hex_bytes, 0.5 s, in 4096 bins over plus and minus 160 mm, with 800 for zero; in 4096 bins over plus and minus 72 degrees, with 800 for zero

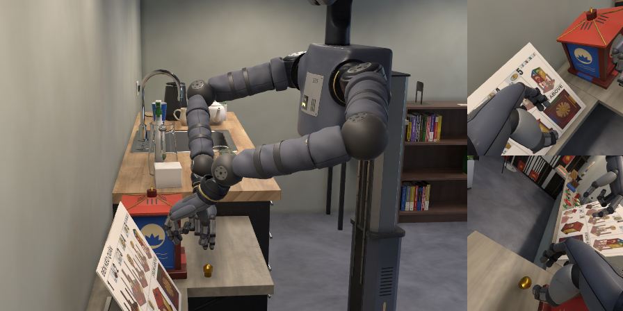R -63 630 1584, 1 100 -7, 4 -7 -100, 42, tips 15 19 124, 24 75 125, 6 75 126, -10 41 66, -21 39 59. L -99 531 1352, 3 99 13, 97 0 -26, 44, tips 15 -17 124, 23 -76 126, 6 -77 126, -10 -40 66, -22 -39 59. Base. Camera 735, 0 23 97, 100 -1 0

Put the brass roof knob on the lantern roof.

7FC7EC9958008008009158008008008008008008008008008008008008008008008008008008008008008BA800800800800800800800800800800800800800800800800800800
